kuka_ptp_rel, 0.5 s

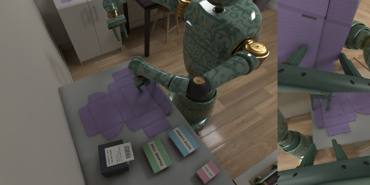R joints 105 73 -88 93 -72 95 -102, 489 -307 158, -2 74 -67, 100 2 -1, 44. L joints 100 9 -95 75 -111 112 -60, 483 8 29, -30 -1 -95, -95 -1 30, 89. Torso joints 240. Base. Camera 780 513 799, -24 -52 -82, -89 46 -3

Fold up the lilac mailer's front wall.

L: PTP_REL {A1 0.39, A2 -2.84, A3 -1.64, A4 -7.82, A5 3.09, A6 4.60, A7 -7.36}
L: GRIP(83.0)
